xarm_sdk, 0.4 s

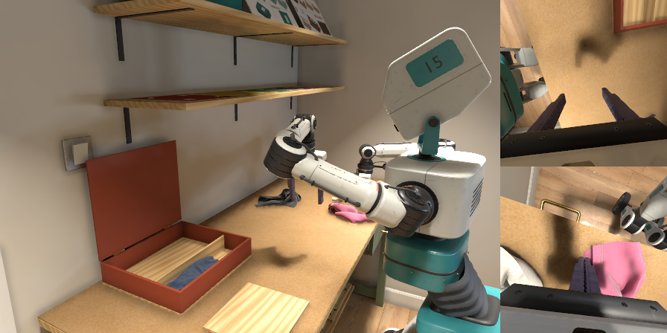R 399 -397 14, 0 4 -100, -33 94 4, 2. L 410 78 192, 2 -14 -99, 99 16 0, 90. Base. Camera -179 1092 596, 62 -75 -25, -77 -63 -1
right.set_servo_cartesian([398.7, -396.6, 13.5, 178.0, 0.5, -160.8])
right.set_gripper_position(13)
left.set_servo_cartesian([410.2, 78.2, 192.1, -179.8, 8.1, 99.1])
left.set_gripper_position(600)
base.move(0.0, 0.0, 0.0)

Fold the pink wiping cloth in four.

right.set_servo_cartesian([402.5, -390.5, 43.4, 177.2, 2.3, -153.9])
right.set_gripper_position(26)
left.set_servo_cartesian([411.3, 81.6, 190.3, -179.7, 11.2, 99.5])
left.set_gripper_position(580)
